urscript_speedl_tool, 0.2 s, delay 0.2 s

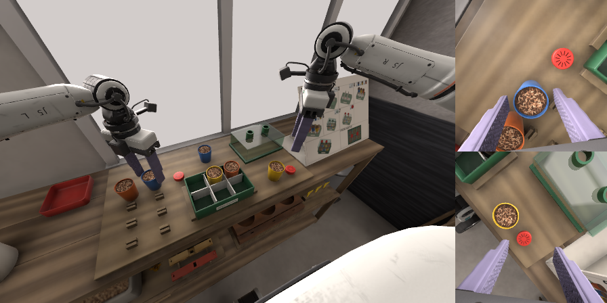R 219 295 388, 0 100 0, 33 0 94, 70. L -246 373 310, 0 100 0, 94 0 -33, 70. Base. Camera 1245, 0 66 75, 100 0 0

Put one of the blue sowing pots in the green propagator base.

speedl(in_tool([0.000, 0.000, 0.000, 0.00, 0.00, 0.00]), a=5) # right
rq_move(115) # right
speedl(in_tool([0.000, -0.001, -0.009, 0.00, 0.00, 0.00]), a=5) # left
rq_move(175) # left
set_base([0.000, 0.000, 0.00])
